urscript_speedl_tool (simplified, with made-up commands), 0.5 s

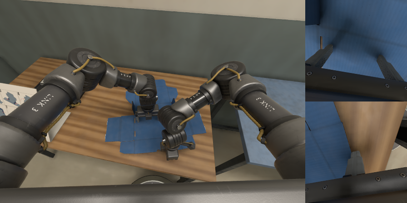R 79 675 187, 0 100 0, 9 0 -100, 0. L -24 681 375, 0 100 1, 100 0 10, 109. Base. Head -2 53. Camera 696, 0 80 60, 100 0 0

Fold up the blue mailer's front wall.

right: speedl(in_tool([0.001, -0.036, -0.070, 0.02, -0.08, -0.01]), a=5)
right: rq_move(255)
left: speedl(in_tool([0.000, 0.000, 0.000, 0.00, 0.00, 0.00]), a=5)
left: rq_move(0)
set_base([0.000, 0.000, 0.000])
set_head([0.00, 0.00])
